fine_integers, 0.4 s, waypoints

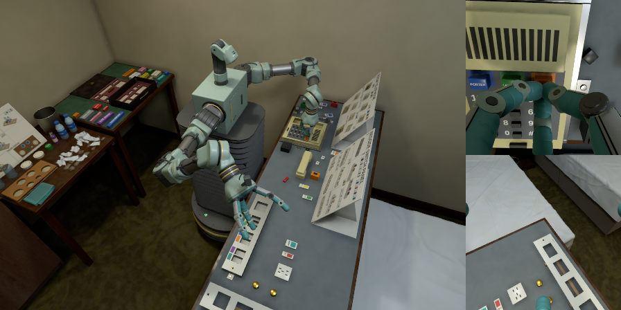R 487 -683 435, 76 -43 -49, -64 -63 -44, 142, tips 0 -82 147, 71 41 147, -71 41 147. L 448 150 67, 0 0 -100, 53 -85 0, 0, tips 0 6 147, 7 -4 147, -6 -4 147. Base. Camera 641 -1115 1182, -33 62 -71, 91 41 -6
48700,-68297,43549,-23474,13527,-15870,14210,0,-8186,14667,7072,4082,14673,-7077,4084,14671,44847,14955,6717,-30194,-8641,-8,0,0,565,14716,676,-415,14667,-564,-431,14733,0,0,0

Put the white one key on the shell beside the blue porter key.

48437,-68363,43665,-23438,13529,-15893,14210,0,-8180,14669,7067,4080,14675,-7068,4079,14675,44657,14918,8018,-30203,-8626,-39,0,0,-355,14243,-425,261,14044,579,356,14060,11,0,5
